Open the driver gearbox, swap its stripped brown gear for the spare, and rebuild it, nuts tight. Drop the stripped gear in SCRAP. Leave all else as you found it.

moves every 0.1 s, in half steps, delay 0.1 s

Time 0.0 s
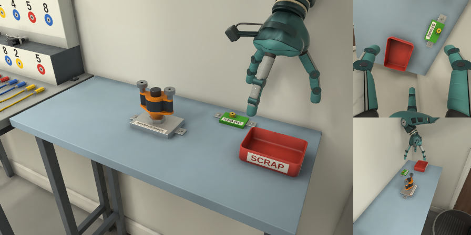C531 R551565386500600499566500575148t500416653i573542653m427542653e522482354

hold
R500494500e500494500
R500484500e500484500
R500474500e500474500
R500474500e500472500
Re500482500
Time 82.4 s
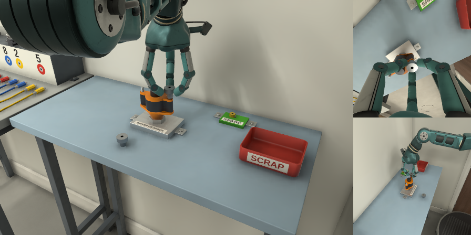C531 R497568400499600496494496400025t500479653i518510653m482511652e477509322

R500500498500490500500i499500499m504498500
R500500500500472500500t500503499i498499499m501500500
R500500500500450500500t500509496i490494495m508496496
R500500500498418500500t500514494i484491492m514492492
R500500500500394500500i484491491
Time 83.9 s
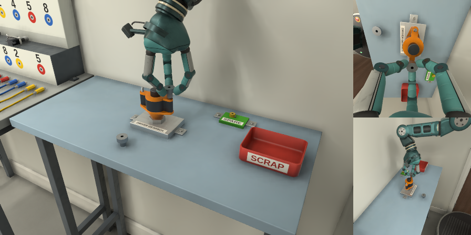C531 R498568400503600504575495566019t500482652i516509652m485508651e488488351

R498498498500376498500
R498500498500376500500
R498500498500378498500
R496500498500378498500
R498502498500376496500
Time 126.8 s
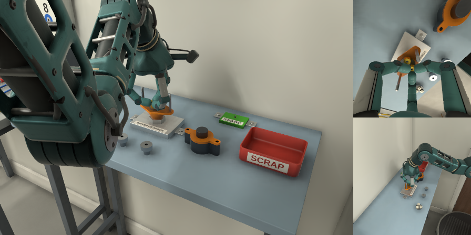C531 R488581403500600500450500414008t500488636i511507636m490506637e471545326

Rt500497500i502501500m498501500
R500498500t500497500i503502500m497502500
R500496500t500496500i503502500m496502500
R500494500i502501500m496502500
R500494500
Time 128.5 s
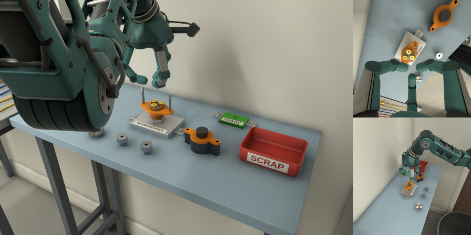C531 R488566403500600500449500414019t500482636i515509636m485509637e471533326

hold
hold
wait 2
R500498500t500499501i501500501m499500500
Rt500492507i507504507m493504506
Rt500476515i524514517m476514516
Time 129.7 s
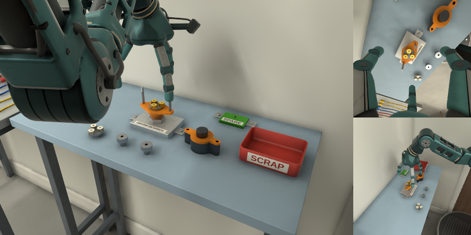C531 R488565403500600500449500414144t500420654i569540654m431540654e471530326

hold
Rt500501500i499500499m500500499
R496500498t500515500i494497500m506497500
R490500498t500514500i490494500m510494500
R484500496i490494500m510494500
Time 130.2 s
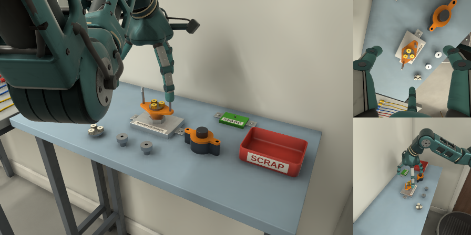C531 R487565402500600500449500414140t500425653i569540653m431540653e471530326

R480498496t500505500i490495500m509495500
R474498494i491495500m509495500
R470498494t500504500i490494500m509495500
R464500492t500505500i490494500m509495500
R458500492t500507500i490494500m509495500
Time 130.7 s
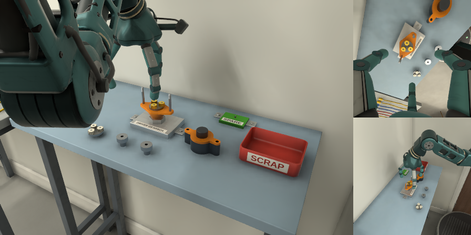C531 R481564401500600500449500414110t500434653i553531653m446531653e469530325

R454500490t500508500i490494500m510494500
R452498490t500508500i490494500m510494500
R452498490t500508500i490494500m510494500
R452498490t500508500i490494500m510494500
R454500490t500508500i489494500m511494500
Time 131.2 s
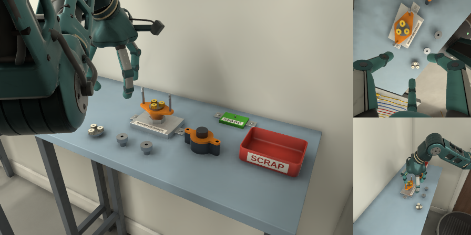C531 R469564399500600500449500414080t500446653i539522653m460523653e465531323

R458500492t500510500i489494500m511494500
R464500492t500512500i495497500m510494500
R468502494t500512500i495497500m505497500
R472508494t500513500m503498500
R476512494t500503499i494497498m505497498
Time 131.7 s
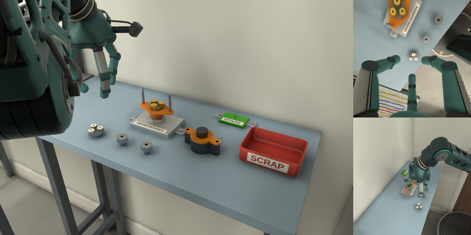C531 R459565397500600500449500414050t500463653i527516653m473516653e462531321

R480520496t500501500i499499500m501499500
R484526496t500502500i499500500m501499500
R488532496t500507499i496498499m504498499
R492534498t500501500i501500500m499500500
R494534500t500502500
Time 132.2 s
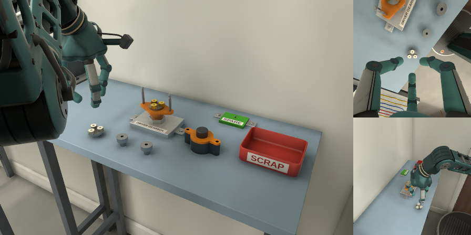C531 R454571396500600500449500414039t500470652i523513652m477513652e460532319

R496532500
R498528498t500501500
R500522498
R500516500
R502514500
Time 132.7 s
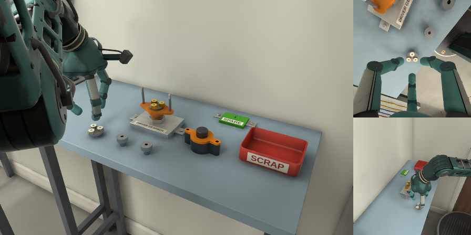C531 R454578396500600500449500414042t500470652i525515652m475515652e461533318

hold
R500504500
hold
hold
R500516500
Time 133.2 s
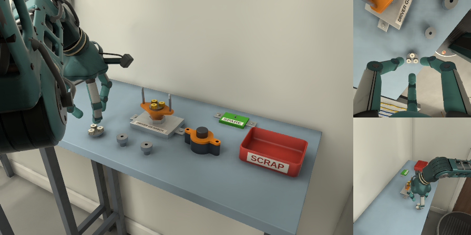C531 R454580396500600500449500414042t500470652i525515652m475515652e461533317

R500532500
R502546498
R500548498
R500540498
R500526500
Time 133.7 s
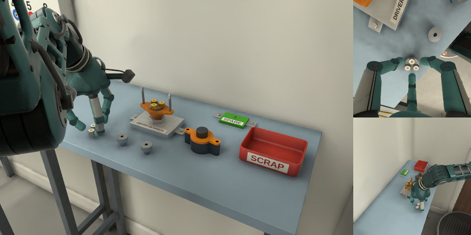C531 R454589395500600500449500414042t500470652i525515652m475515652e461533317

R500514500
hold
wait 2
Rt500505500i496498500m504498500
hold
Rt500505500i496498500m504498500
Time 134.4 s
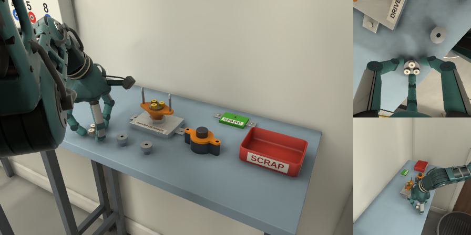C531 R454592396500600500449500414041t500471652i525514652m475514652e461533316

Rt500505500i496498500m504498500
Rt500501500i496498500m501500500
Rt500503499i497498499m504498499
Rt500507497i492495496m509495496
Rt500511495i487493493m514492493
Rt500511495i487492493m514492493
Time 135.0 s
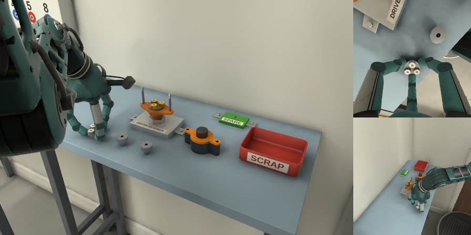C531 R454592395500600500449500414031t500476652i521512652m479512652e461533316

hold
Ri488493494
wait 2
R500494500
R500482500e500482502
R500468500e500464502
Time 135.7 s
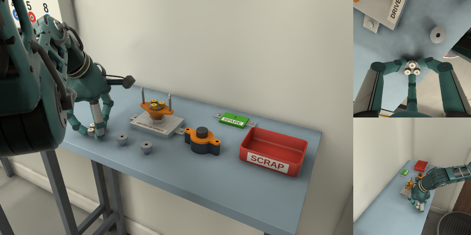C531 R454591396500600500449500414031t500477652i520512652m479512652e461533316

R500454500e500454502
R500444500e500456502
R500446500e500456502
R500454500e500456502
R500458500e500456500
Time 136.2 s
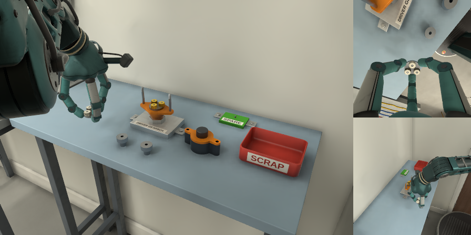C531 R454579396500600500449500414030t500477652i520512652m479512652e461523316

R500458500e500456500
R500466500e500456500
R500480498e500466502
hold
hold
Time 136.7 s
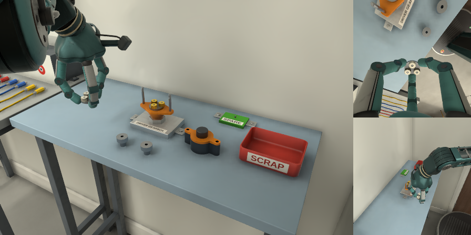C531 R454570395500600500449500414030t500477652i520512652m479512652e461512316

hold
hold
R502496500
R506484502
R512474504
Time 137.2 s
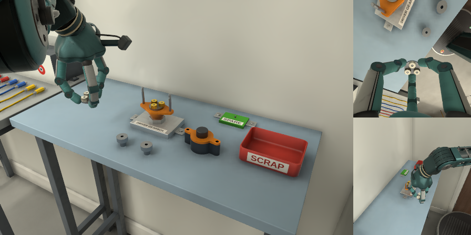C531 R454570396500600500449500414030t500477652i520512652m479512652e461511316

R532472510
R554480513
R578490521
R594496525
R602500527
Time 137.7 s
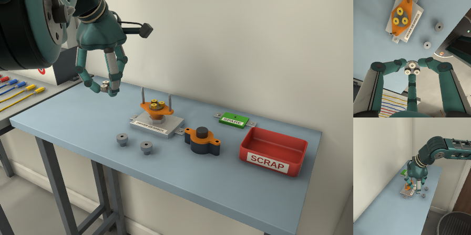C531 R467565399500600500449500414030t500477652i520512652m479512652e464511318

R598504525
R584514523
R564526515
R538530510
R516528504
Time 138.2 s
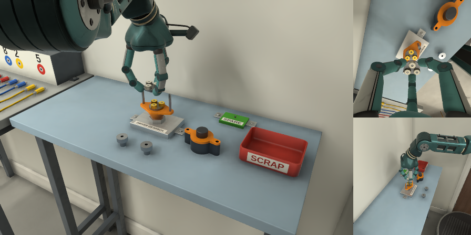C531 R488569405500600500450500414030t500477652i520512652m479512652e471509324

R504516502
hold
hold
hold
hold
R500512500
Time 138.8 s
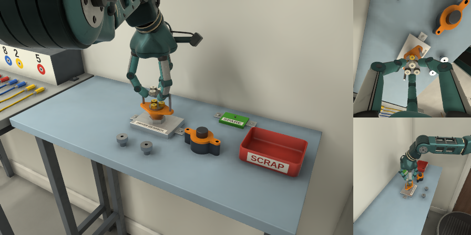C531 R490572405500600500450500414030t500477652i520512652m479512652e472508325

R500524500
R500526500
R500518500
hold
hold
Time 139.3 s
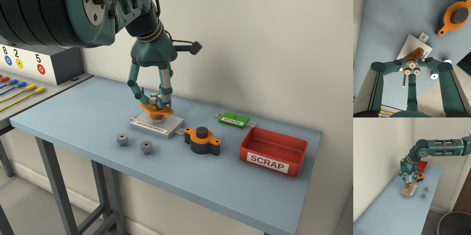C531 R490577405500600500450500414030t500477652i520512652m479512652e472508326

hold
hold
R500506498
R500510500i487494494
R500508500i487494494
Rt500509496i487494494
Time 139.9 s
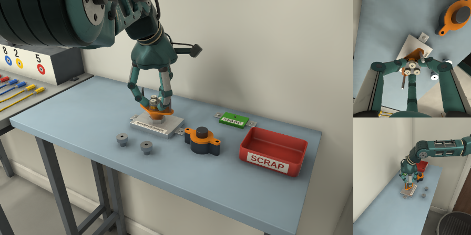C531 R490578405500600500450500414030t500477652i520512652m479512652e472508326

Ri487494494
Ri487494494
Rt500507497i490496496m510494495
Rt500503499i497498499m504498499
Rt500499500i501500500m499500500
Rt500499500i501501500m499501500
Rt500498500i501501500m498501500
Rt500498500i502501500m498501500
Rt500495500i504502500m496502500
hold
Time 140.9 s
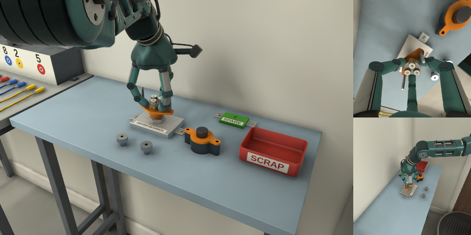C531 R490578405500600500450500414037t500473652i523513652m476514652e472508326

R498498500i503502500
R498488500
R498476500
R500458500t500499500
R500448500
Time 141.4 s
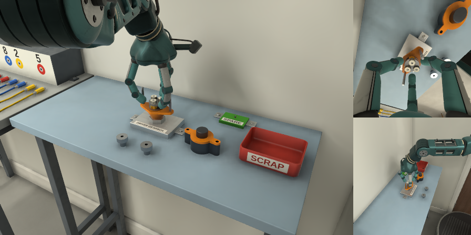C531 R489575405500600500450500414044t500470652i526515652m474515652e472508325

R502450500
R502460500
R502478500
R500492502
hold
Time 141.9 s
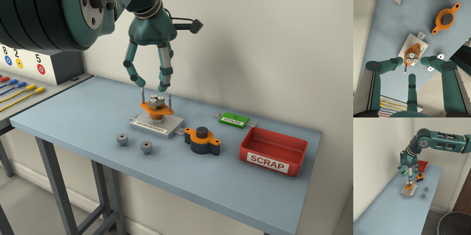C531 R490565405500600500450500414045t500469652i526515652m474515652e472509324

hold
R516500486500502500500t500497500i504502500m496502500
R534498470500506500500t500494500i506503500m494503500
R555500447500508500500
R573500431500510500500
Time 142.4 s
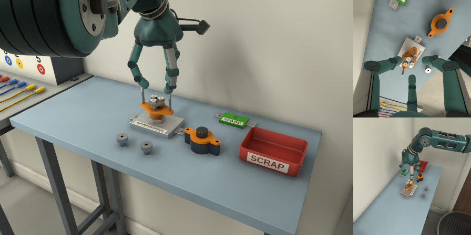C531 R494565401500600500447500415053t500465652i530517652m470517652e472509322

R581504421498510500500
R579510423498510500500
R563528439500510500500
R544544458500508500500
R524550478498506500500
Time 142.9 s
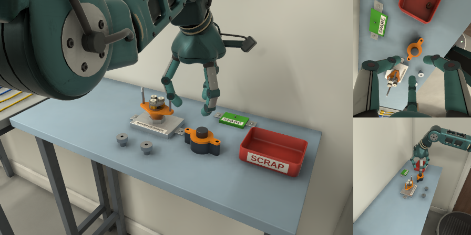C531 R513569383499600500440500420058t500463652i532519652m468519652e475513310

R510542492500506498500
R502524500
R498510500500500500500
hold
hold
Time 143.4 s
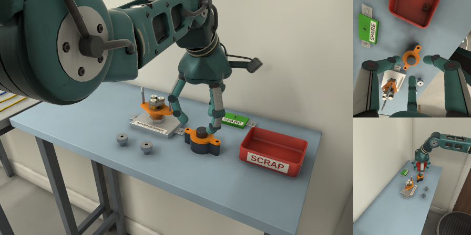C531 R515576381499600500438499422058t500463652i532519652m468519652e475513308

R500520502
R502542502
R502558502
R500560502
R500552500
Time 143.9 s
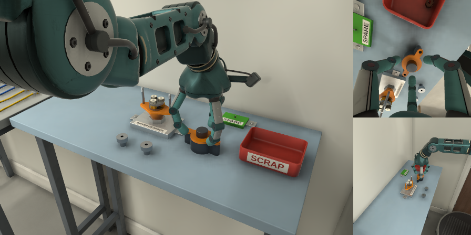C531 R515585382499600499438499422058t500463652i532519652m468519652e476513310

R500536500
R500518498
hold
hold
hold
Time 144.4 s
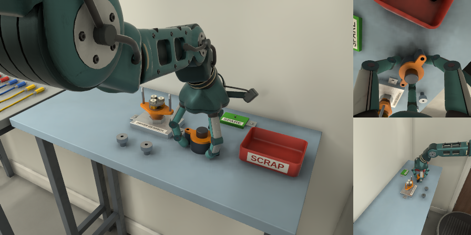C531 R515592382500600500438499422058t500463652i532519652m468519652e477512312

Rt500504500i496498500m504498500
hold
Rt500504500m504498500
Rt500504500i496498500m504498500
Rt500499500m504498500
Ri496498500m504498500
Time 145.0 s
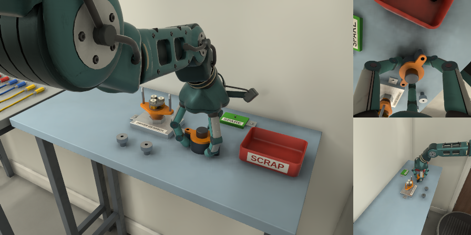C531 R515592382500600500438500422048t500467652i528516652m472516652e477512312

Rt500501500i500500501m501500500
Rt500508498i493496497m508496497
Rt500514496i486492494m515491494
Rt500516495i481489491m520489491
R500494500t500515495
R500484500
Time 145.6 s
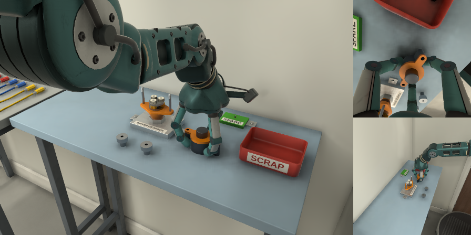C531 R515592382499600500438499422044t500468652i525515652m474515652e477512312

R500470502
R500456500
R500438502500498498500
R498420502500496500500
R490412510500494500500
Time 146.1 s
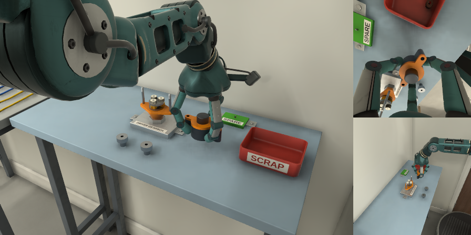C531 R515581382500600500438500421044t500468652i525515652m474515652e476513309

R478416520500492500500
R462434536500490500500
R446458551498490500500
R437480559498490502500
R431494563500490502500
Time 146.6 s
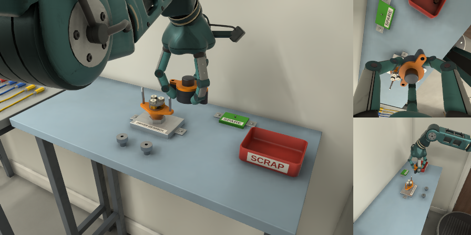C531 R506564390500600500445500417044t500468652i525515652m474515652e475512312

R435500561500492500500
R443500553
R456500540502498500500
R468500526
R482498514
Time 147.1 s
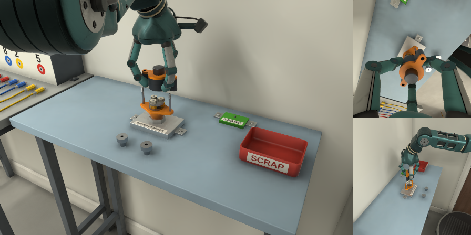C531 R491565404500600500449500414044t500468652i525515652m474515652e472509323

R492498506i482491493m519490492
hold
hold
hold
R502506498
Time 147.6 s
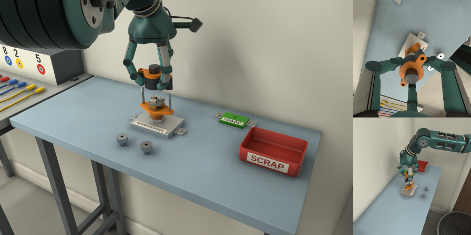C531 R489565405500600500449500414044t500468652i525515652m474515652e472509325

R502514498500498500500
R500518498
R500514498
R500508498
Ri482491493m519490492
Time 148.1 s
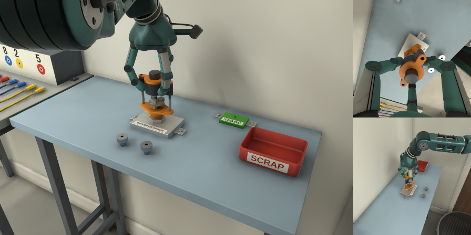C531 R490568405500600500450500414044t500468652i525515652m474515652e472509324

Ri482491493m519490492
R500498500i482491493m519490492
R500500500t500515494i482491492m519490491
R500504500i482491492m519490491
R500506500i482491492m519490491
R500508500i482491493m519490492
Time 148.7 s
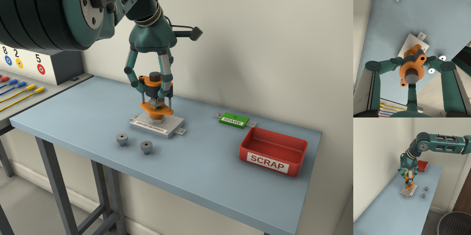C531 R490569405500600500450500414044t500468652i525515652m475515652e472509324

R502510500i482491492m519490492
R502506502500498500500i482492492m519491492
R502502504500496500500t500515495i482492492m519490492
R500500500500496500500i482492493m519490492
R498500496i482492493m519490492
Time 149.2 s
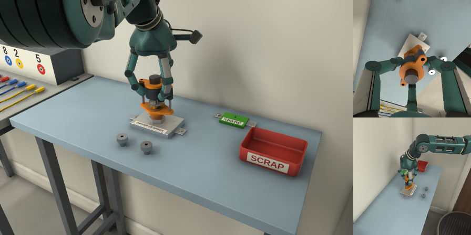C531 R490571405500600500451500413044t500469652i525515652m474515652e472508325

R502500498500504500500i482492493m519490492
R506500500500510502500i482492493m519491492
R502500500i482492493m519490492
R496500500i482492493m520490491
R500500498500496500500i483492493m520490491
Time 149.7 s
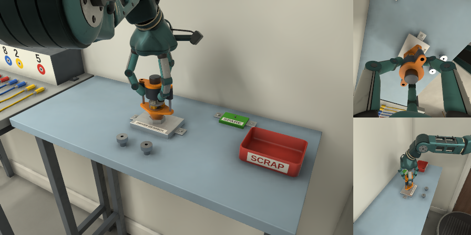C531 R489571405500600500448500415044t500469652i525515652m474515652e472508325

R506500496500490500500i482492493m519490492
R504500496500494500500i482492493m519491492
R498504496500502500500i482493493m519490492
R498506498i482493493m520490491
R500508498i482493493m519491492
